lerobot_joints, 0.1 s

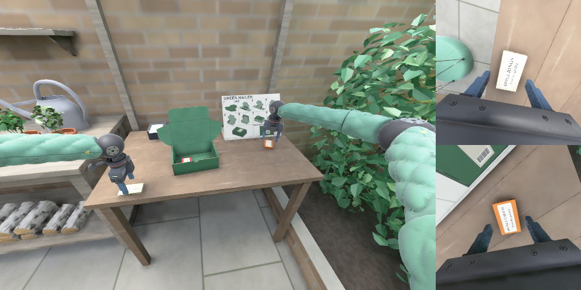R joints 89 50 -98 74 -88 80 -131, 923 -472 851, 1 0 -100, -42 -91 -1, 71. L joints 110 58 -126 119 -90 70 -30, 662 312 854, 0 2 -100, 100 2 0, 76. Torso joints 607. Base. Head -9 34. Camera 151 -14 1384, 81 -12 -57, -15 -99 0
{"right_j1.pos": 88.7, "right_j2.pos": 50.2, "right_j3.pos": -97.8, "right_j4.pos": 73.7, "right_j5.pos": -88.4, "right_j6.pos": 80.4, "right_j7.pos": -131.5, "right_grip.pos": 64, "left_j1.pos": 110.4, "left_j2.pos": 57.8, "left_j3.pos": -125.5, "left_j4.pos": 119.3, "left_j5.pos": -90.5, "left_j6.pos": 69.6, "left_j7.pos": -30.2, "left_grip.pos": 69, "t1.pos": 606.9, "forward.pos": 0.0, "left.pos": 0.0, "turn_left.pos": 0.0, "pan.pos": -8.5, "tilt.pos": 34.3}

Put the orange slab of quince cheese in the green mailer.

{"right_j1.pos": 88.7, "right_j2.pos": 50.2, "right_j3.pos": -97.8, "right_j4.pos": 73.8, "right_j5.pos": -88.5, "right_j6.pos": 80.4, "right_j7.pos": -131.3, "right_grip.pos": 64, "left_j1.pos": 110.4, "left_j2.pos": 57.8, "left_j3.pos": -125.5, "left_j4.pos": 119.3, "left_j5.pos": -90.5, "left_j6.pos": 69.6, "left_j7.pos": -30.2, "left_grip.pos": 69, "t1.pos": 606.9, "forward.pos": 0.0, "left.pos": 0.0, "turn_left.pos": 0.0, "pan.pos": -8.5, "tilt.pos": 34.4}
